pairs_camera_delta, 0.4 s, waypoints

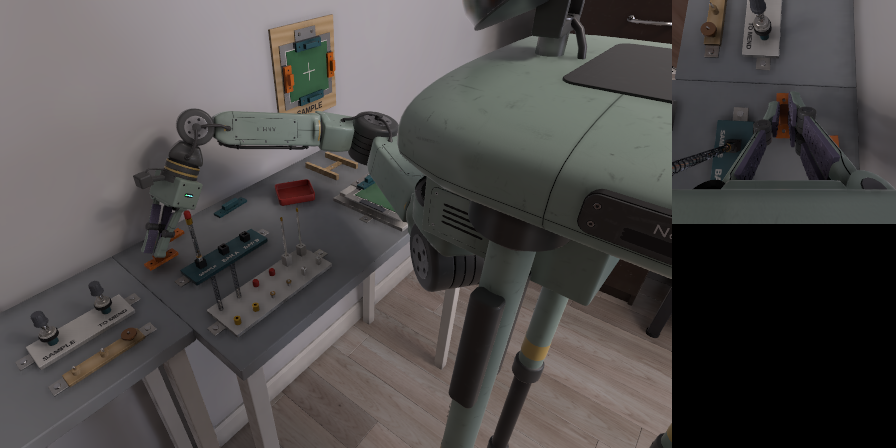R -350 45 850, -33 94 12, -77 -34 53, 11. Base. Camera 567, -3 -82 -58

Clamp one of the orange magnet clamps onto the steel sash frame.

position x=+15 y=-101 z=-58 rotation rx=+0.6 ry=+11.8 rz=+8.3 grip=-10 | base forward=+0 left=+0 turn_left=+0.0
